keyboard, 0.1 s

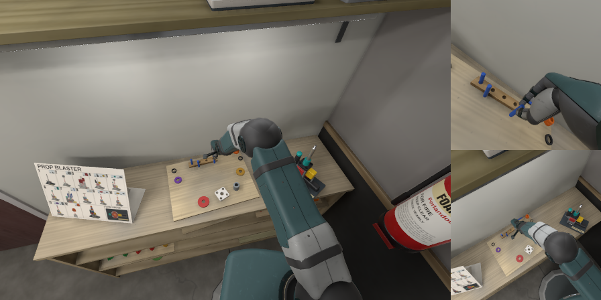R -57 825 621, -11 99 -2, -21 -1 98, 0, tips 15 34 124, 18 55 126, 6 45 62. Base. Head 11 51. Camera 927, 0 78 63, 100 0 0

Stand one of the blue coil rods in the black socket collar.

> d25 r8 s7 e2 x1
